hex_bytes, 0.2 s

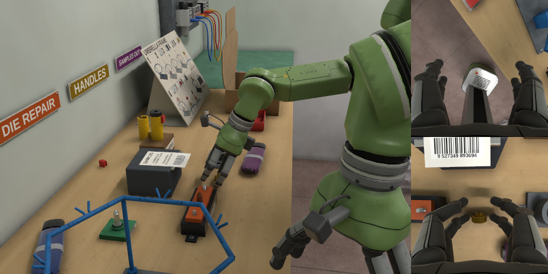R 7 495 896, -42 90 7, 16 0 99, 39, tips 19 -28 146, 18 28 147, -18 28 146, -18 -28 147. L 141 344 343, -10 100 1, -62 -7 78, 126, tips 18 74 147, 18 -74 147, -18 -74 147, -18 74 147. Base. Camera 522, -1 40 92, 100 3 0

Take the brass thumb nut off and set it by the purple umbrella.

7F37FF7DB8009C1803AF9800800800800800800800800800800800800800800800800800800000800800800800800800800800800800800800800800800
